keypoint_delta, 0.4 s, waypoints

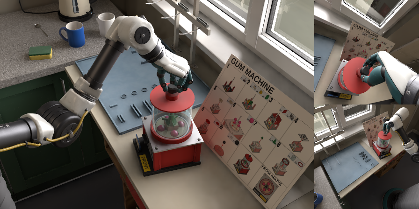R 46 688 857, -3 100 2, 99 3 10, 23, tips 14 27 125, 24 65 125, 6 66 125, -10 41 58, -21 41 52. Base. Camera 969, 0 66 75, 100 0 0

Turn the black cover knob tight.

R499501501523500519481499474t503522493i498489497m500492497r500501499l500501499 B500500500
